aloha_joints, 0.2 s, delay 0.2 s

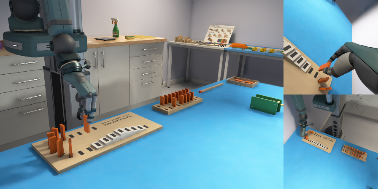R joints -83 45 119 -22 -7, 117 515 129, 8 2 -100, 3 100 2, 9, tips 15 29 125, 15 62 126, 7 44 68. Torso joints 722. Base. Camera 493 1116 433, -68 -66 -31, -70 71 2
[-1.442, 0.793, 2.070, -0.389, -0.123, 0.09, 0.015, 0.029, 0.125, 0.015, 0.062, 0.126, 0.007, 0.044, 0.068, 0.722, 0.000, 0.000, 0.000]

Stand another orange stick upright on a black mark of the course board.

[-1.445, 0.792, 2.071, -0.390, -0.122, 0.00, 0.016, 0.036, 0.123, 0.016, 0.057, 0.125, 0.006, 0.044, 0.068, 0.722, 0.034, 0.000, 0.001]
